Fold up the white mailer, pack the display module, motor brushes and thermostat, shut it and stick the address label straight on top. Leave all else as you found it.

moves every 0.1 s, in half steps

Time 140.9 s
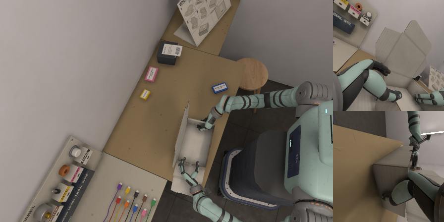C568 R527785340440577523471506404006t511531603i517549604m503550604e621778370 L512772288525514596596511473053t513493604i517428605m505426605e586778204

hold
hold
R499518506
hold
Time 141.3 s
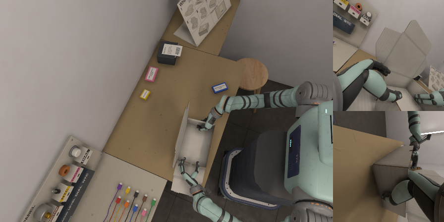C568 R527785340440577523471506404006t511531604i517549604m503550604e621778370 L512772288525514596596511473054t514493604i517428605m505426605e586778204

R500512504t501504499i500498500m500499500 L500492500
R502498501t500501500i500501500m500501500 L500478493t499502500i500499500m499500500
R503484499t500499500 L499470483499504506500t500503500i500498500m499499500
R503468499t500498500i500502500m500502500 L498470468494510517500i500497500
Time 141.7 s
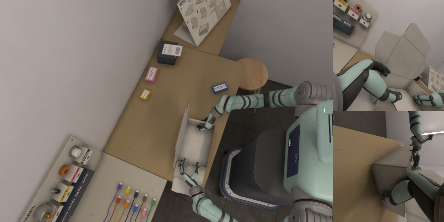C568 R527785340440577523472506404007t511530604i517550605m503550604e621778371 L512770287526514596595511473055t513494604i517427605m504427605e585777201

R503456499496500495500t500498500i500502500m500502500 L496476460491514527500t500502500
R500456500488502474500t500497500i500503500m500503500 L495484457490516532500m500499500
R499460502483502459500t501490500i500509500m500509500 L494490459490518532500
R498460503481504454500t501484501i500515501m500514501e423450538 L492494463489518533500
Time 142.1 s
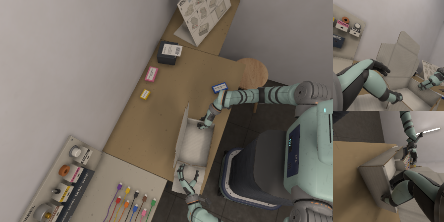C568 R528776340454587517472504404015t511526604i517554604m503554604e610772377 L511766277532529590586530459059t513496604i517425605m504425605e581773197

R498460503481506451500t501480500i500519501m500515501e427446536 L492494463488518532500
R500460500480506453500t501479500i500520500m500518501 L495492462489518531500
R501462487480512455500t501480500i500520500m500520500 L496492460490518532500
R499468467483522462500t501482499m500520500 L495492462489520533500
